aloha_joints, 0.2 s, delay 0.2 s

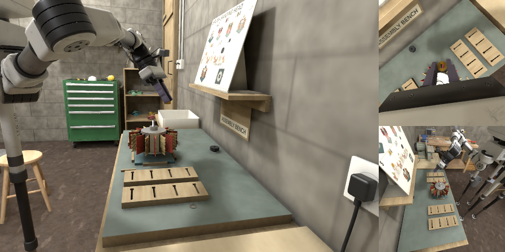R joints 53 111 -75 128 -97 95 100, 689 51 274, 50 -22 -84, -40 -92 0, 23. Torso joints 616. Base. Camera 632 -762 377, 17 96 -24, 99 -16 3
[0.921, 1.941, -1.306, 2.227, -1.688, 1.654, 1.744, 0.21, 0.616, 0.000, 0.000, 0.000]

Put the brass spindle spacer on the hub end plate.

[0.738, 1.949, -1.417, 2.337, -1.707, 1.671, 2.023, 0.00, 0.616, 0.000, 0.000, 0.000]
